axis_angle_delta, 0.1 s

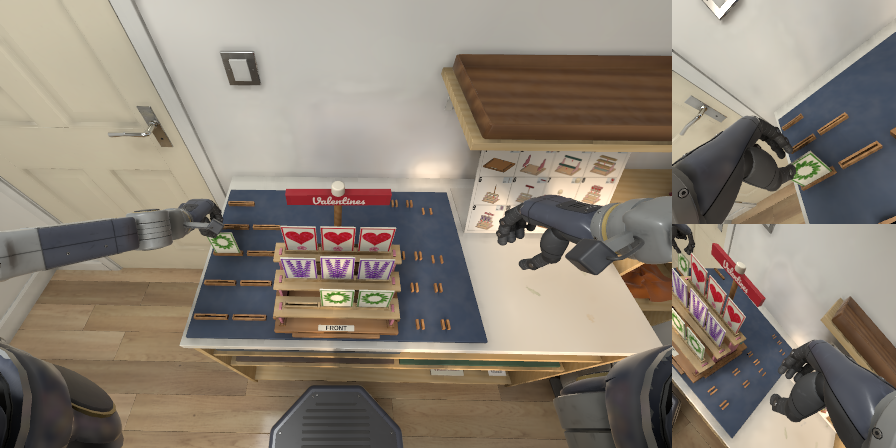R 340 -291 364, -1 0 -100, 96 29 -1, 32, tips 15 23 124, 21 70 126, 4 70 125, -12 71 122, -27 73 109. L 535 320 142, 11 -1 -99, -99 2 -11, 15, tips 15 -32 125, 24 -62 126, 7 -62 126, -10 -41 66, -21 -39 59. Base. Head 0 54. Camera 105 0 766, 58 0 -81, 0 -100 0

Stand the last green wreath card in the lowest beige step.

right position: 0.0 0.0 0.0; gripper: 3.2; thumb: 0.0 0.1 0.0; middle: 0.0 0.0 0.0; little: 0.0 0.0 0.0
left position: 0.0 0.0 -0.2; gripper: 1.5; thumb: 0.0 0.0 0.0; index: 0.0 0.0 0.0; middle: 0.0 0.0 0.0; little: 0.0 0.0 0.0
base: 0.0 0.0 0.0
